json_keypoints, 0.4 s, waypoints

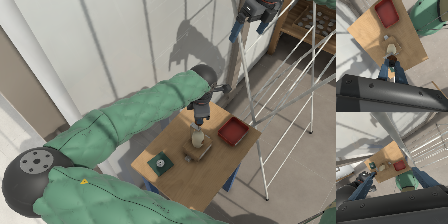R 662 -179 457, 14 22 -97, -14 -96 -24, 110. L 626 49 245, 0 0 -100, -80 61 0, 17. Camera 266 428 1100, 45 -31 -84, -64 -77 -6
{"right": {"points": [645.8, -205.6, 573.3, 671.5, -116.9, 472.8, 653.3, -241.9, 441.9]}, "left": {"points": [626.2, 48.9, 365.3, 611.6, 60.3, 245.3, 640.6, 38.2, 245.2]}}

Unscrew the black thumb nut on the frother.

{"right": {"points": [645.8, -206.0, 573.2, 671.6, -117.4, 472.7, 653.5, -242.4, 441.9]}, "left": {"points": [626.4, 48.6, 365.1, 616.2, 46.2, 245.2, 635.4, 51.7, 245.1]}}
